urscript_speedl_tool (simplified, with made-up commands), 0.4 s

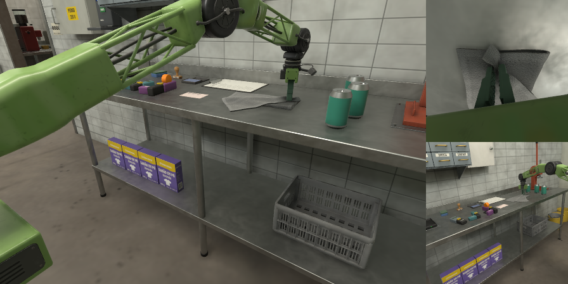R 315 316 1066, 0 100 -1, -26 -1 -97, 10. Camera 1210, -1 42 91, 100 3 0

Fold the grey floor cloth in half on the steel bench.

speedl(in_tool([0.000, -0.001, -0.027, 0.00, 0.00, 0.00]), a=5)
rq_move(160)
